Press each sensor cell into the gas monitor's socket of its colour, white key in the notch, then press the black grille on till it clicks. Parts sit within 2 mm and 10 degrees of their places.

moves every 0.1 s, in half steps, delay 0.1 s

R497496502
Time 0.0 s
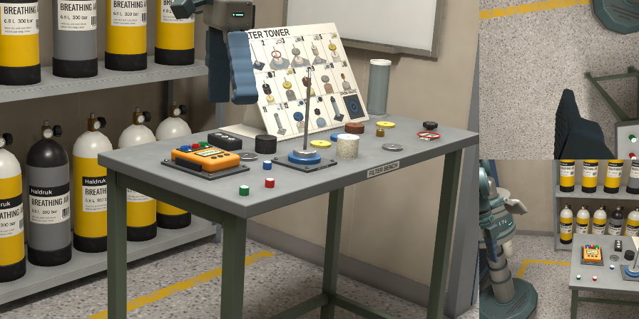C516 R495562541500600500464500593090e422441563

B502504500
B506513500
R497498502 B513526500
B519539501
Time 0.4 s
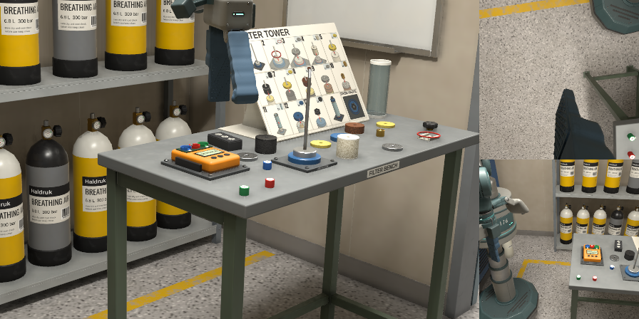C516 R496562542500600500464500593090e422441566

B524549501
B527556501
B529559501
B529558502
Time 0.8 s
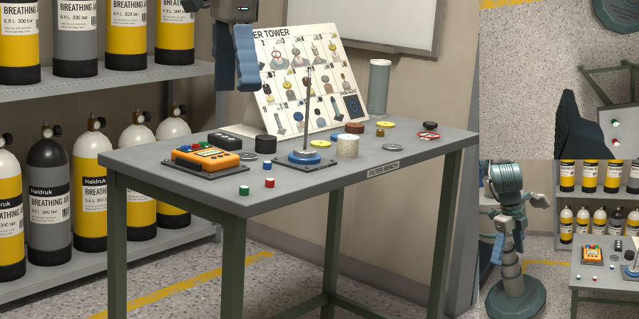C516 R498562567500600500463500593090e424441586

B526553502
B522544501
B516533500
B510520500
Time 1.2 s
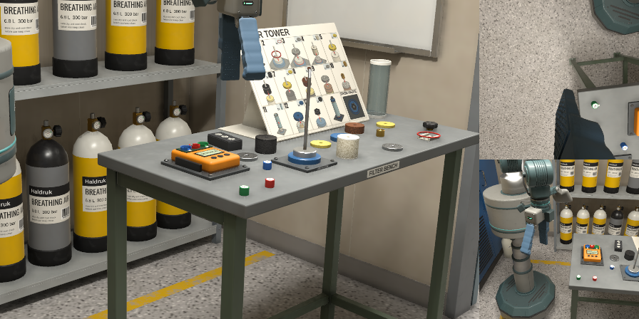C516 R499562590500600499463500593090e426441609

hold
hold
R499498498
hold
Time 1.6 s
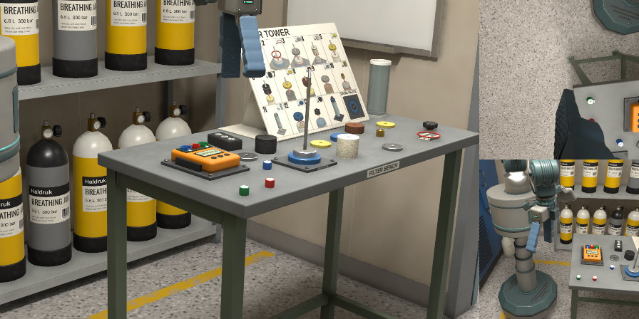C516 R500562593500600500463500593090e426441615

hold
hold
hold
hold
R499500511
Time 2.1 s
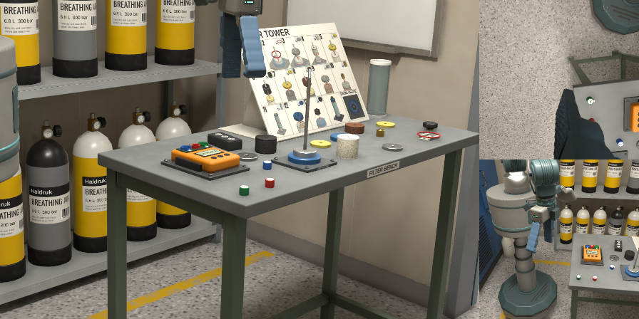C516 R500562593500600500463500593090e426441615

R501508527500498500460
R502536549500496500460
R505566565500492500460
R506588574500490500479
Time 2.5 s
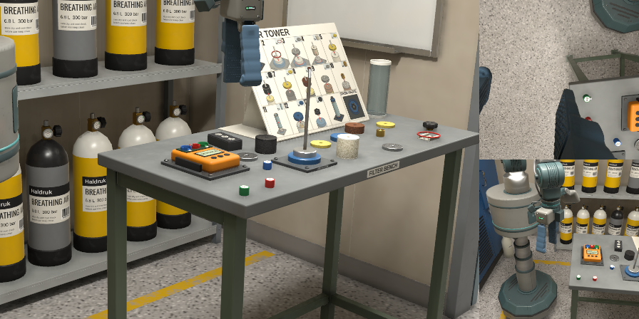C516 R501567599500600500462500592053e428442617

R508592575500488500500
R506594574500486500500
R505594572500486497500
R505596572500486497500
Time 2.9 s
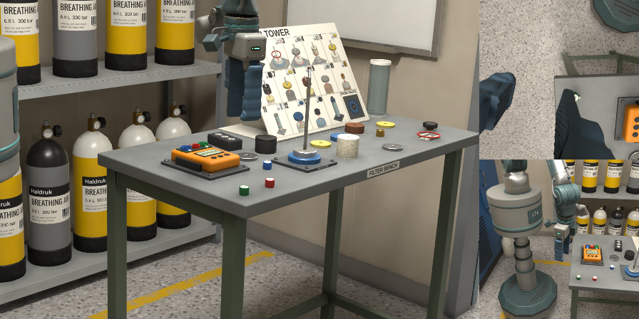C516 R503586614499600499453500589045e437451623

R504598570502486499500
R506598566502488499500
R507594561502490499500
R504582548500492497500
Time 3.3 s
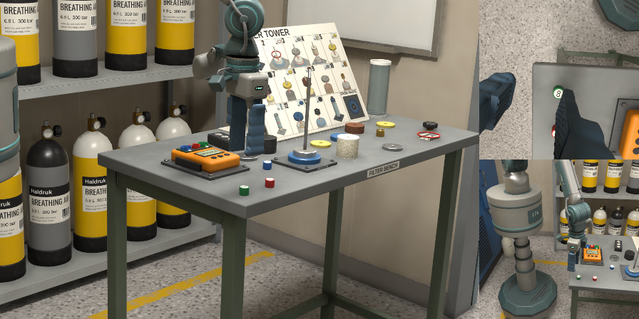C516 R504607628499600500446500584045e446464630

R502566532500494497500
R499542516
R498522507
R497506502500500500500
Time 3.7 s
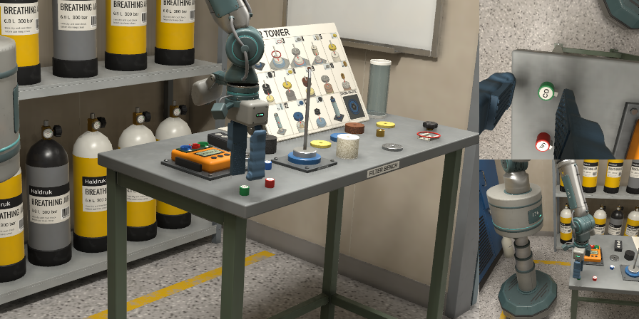C516 R505619633500600499443500582045e452475634

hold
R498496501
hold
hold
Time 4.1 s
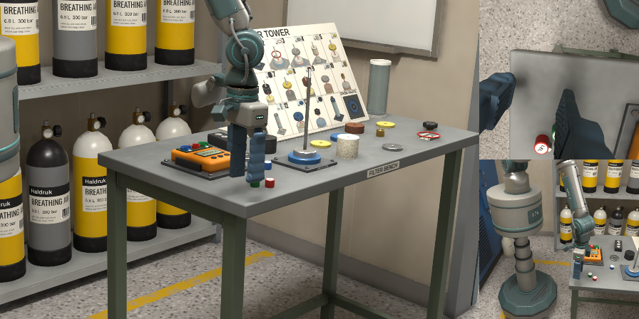C516 R505620634500600499443500582045e452476635

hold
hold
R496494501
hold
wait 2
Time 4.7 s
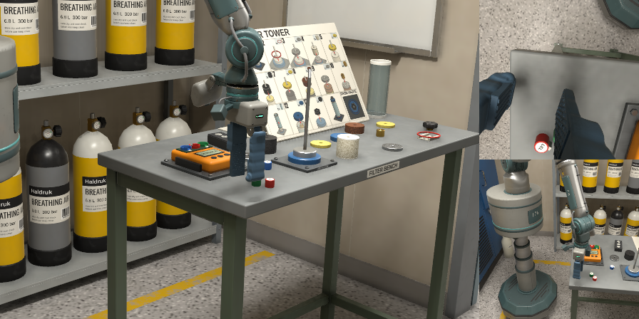C516 R505619634500600499443500582045e452475635

R501492512500502500500
R505488526500508500500
R512488549500518500500
R516494566500526500500
R517500568500526500500
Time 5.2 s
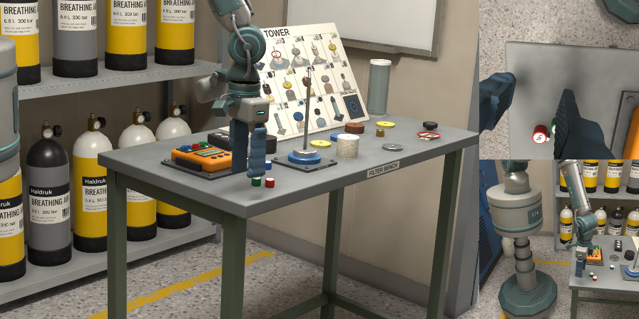C516 R507618638500600500448500585045e452475638

R514502557500522500500
R507504535502514499500
R502504516
R498502504
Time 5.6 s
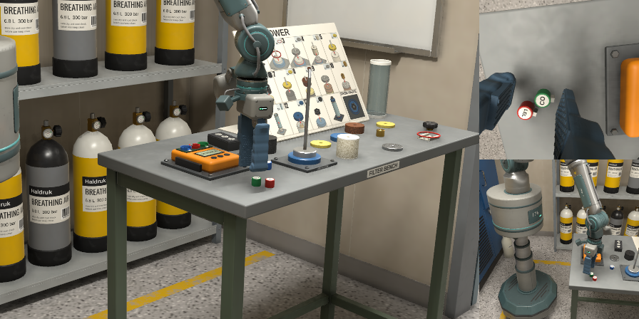C516 R510619650499600499462500592045e453478645

hold
hold
R504510499499500498493
R509522498499500498487
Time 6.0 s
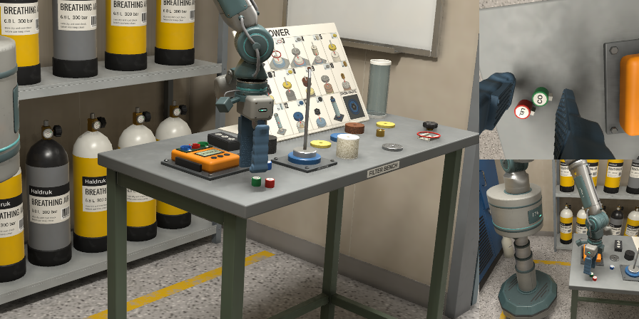C516 R510619650500600500462500593045e453478645

R507532499500500500500
R503530500
R500522500
R498512501
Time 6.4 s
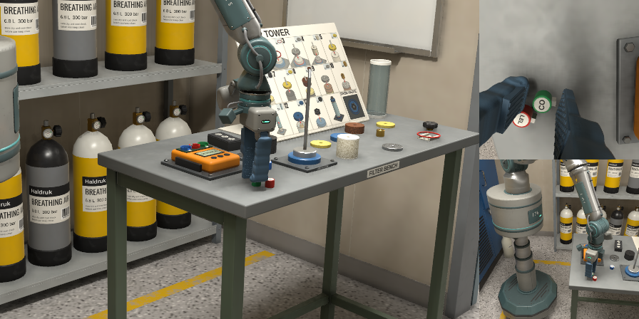C516 R512626650500600500462500593032e455484645

R497504500
hold
hold
R498496501500500500482
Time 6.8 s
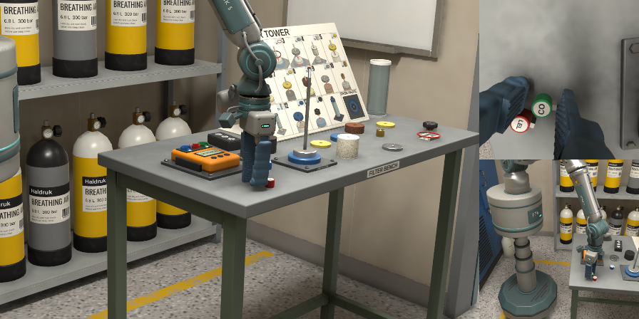C516 R512627650500600500462500593032e455486645

hold
hold
hold
hold
hold
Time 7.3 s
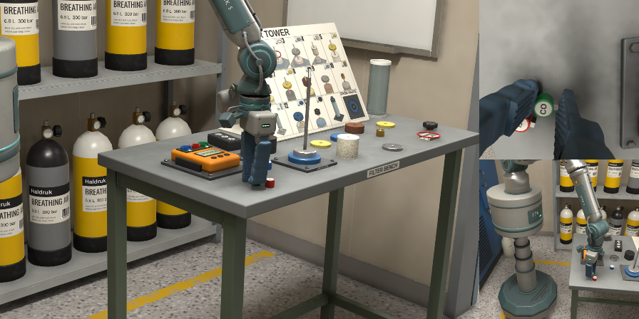C516 R512627650500600500462500593023e455486645

hold
R497488502
R497476502
R498462501
R497456500
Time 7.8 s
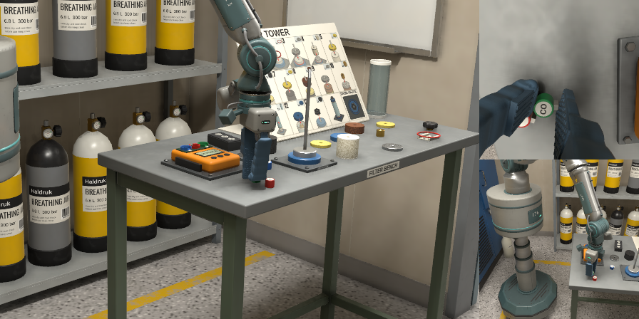C516 R512625650500600500462500593023e455484645

R497468500
hold
hold
hold
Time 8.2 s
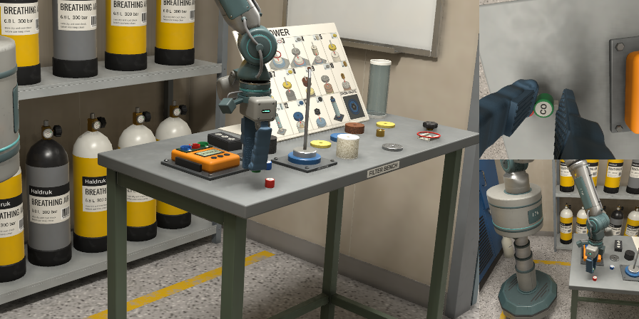C516 R512620650500600500462500593023e453480644

R498496501
R497488502500504500500
R495476504500510500500
R490466513500530500500
R481460525499558498500
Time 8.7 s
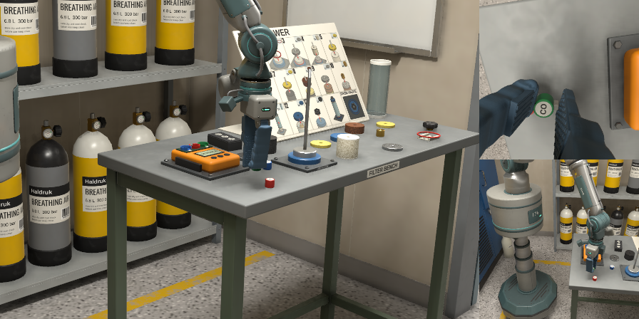C516 R512619650500600500464500593023e453478645

R474464535498582501500
R472468539500592500500
R471476540500596500500
R471480540500596500500
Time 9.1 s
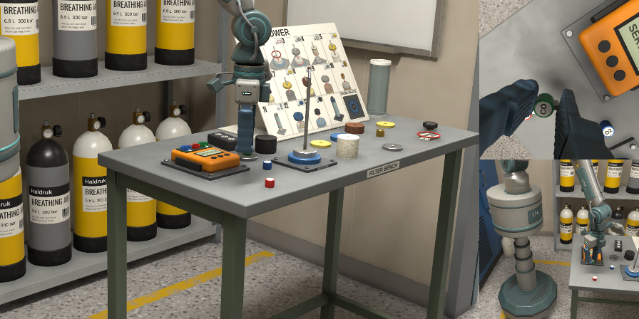C516 R508612656500600500514500599023e450472648

R471484540500596500500
R472486539500596500500
R472486539499596498500
R472486539499596498500
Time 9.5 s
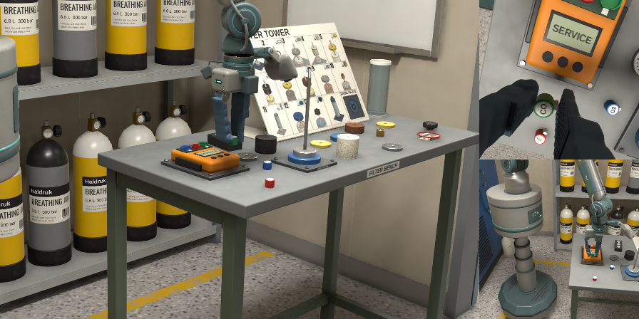C516 R502609664500600500573500568023e447467653

R472488539499598498500
R472492539500598500500
R471492540500598500500
R469494542498596501500
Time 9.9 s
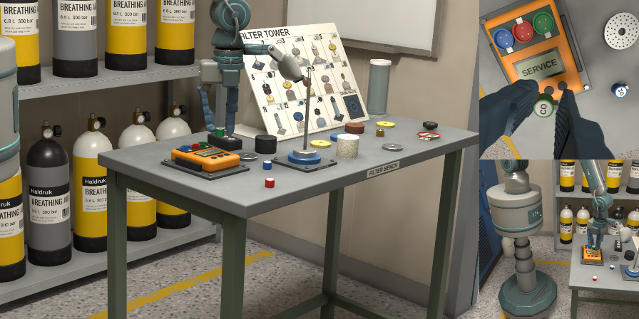C516 R497607672500600500600500507023e444464658

R469496544498596501500
R469502544500594500500
R471512540500584500500
R478522530500568500500
